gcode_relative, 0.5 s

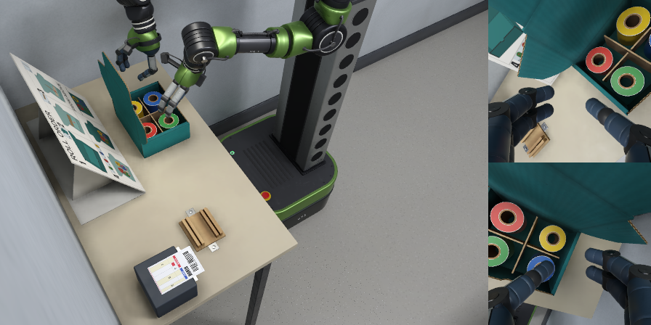R 564 -61 191, 35 -14 -92, 48 -82 31, 36, tips 0 -27 145, 12 26 146, -12 26 147. L 541 118 196, 56 0 -83, -70 -54 -47, 36, tips 0 27 145, 12 -26 146, -12 -26 146. Base. Camera 879 905 1152, -35 -46 -82, -84 54 6

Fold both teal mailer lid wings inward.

T1 G91 G1 X57.2 Y-29.3 Z31.4 A-3.0 B-8.9 C19.2 S35.7
T2 G91 G1 X66.2 Y-9.4 Z29.4 A0.0 B0.1 C0.5 S35.9
